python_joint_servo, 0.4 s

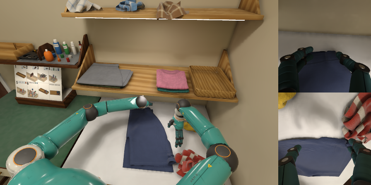R joints 116 61 -87 76 -73 83 3, 597 -208 874, -6 7 -100, -80 -60 0, 126, tips 0 -72 145, 12 71 146, -12 71 147. L joints 108 28 -71 57 -140 74 -14, 776 67 880, 68 21 -70, 29 -96 0, 60, tips 0 39 145, 12 -38 147, -12 -38 147. Torso joints 385. Base. Camera 26 -250 1601, 72 34 -60, 42 -91 -1
right.servo_j([2.019, 1.059, -1.515, 1.334, -1.282, 1.456, 0.047])
right.gripper.move(0.126)
right.move_thumb(0.000, -0.072, 0.145)
right.move_index(0.012, 0.071, 0.146)
right.move_middle(-0.012, 0.071, 0.147)
left.servo_j([1.886, 0.486, -1.233, 0.993, -2.449, 1.296, -0.249])
left.gripper.move(0.060)
left.move_thumb(0.000, 0.039, 0.145)
left.move_index(0.012, -0.038, 0.147)
left.move_middle(-0.012, -0.038, 0.147)
torso.move(0.385)
base.move(0.000, 0.000, 0.000)

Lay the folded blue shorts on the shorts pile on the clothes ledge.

right.servo_j([2.018, 1.059, -1.521, 1.353, -1.294, 1.443, 0.078])
right.gripper.move(0.099)
right.move_thumb(0.000, -0.058, 0.145)
right.move_index(0.012, 0.056, 0.147)
right.move_middle(-0.012, 0.057, 0.147)
left.servo_j([1.889, 0.475, -1.221, 0.992, -2.429, 1.361, -0.200])
left.gripper.move(0.086)
left.move_thumb(0.000, 0.052, 0.145)
left.move_index(0.012, -0.051, 0.147)
left.move_middle(-0.012, -0.051, 0.147)
